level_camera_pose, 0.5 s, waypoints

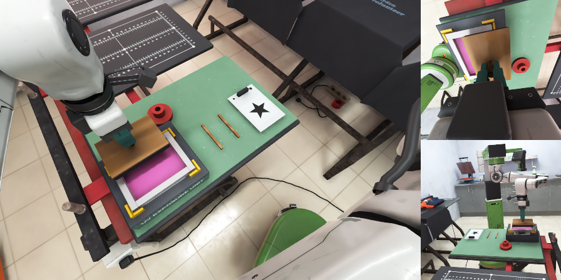R -179 356 189, -1 100 0, -60 0 80, 15. Base. Head -56 63. Camera 538, 0 89 45, 100 0 0
R455589297499600500440500580015 B500500500 E500500

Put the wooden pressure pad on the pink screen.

R464595288500600499440500580000
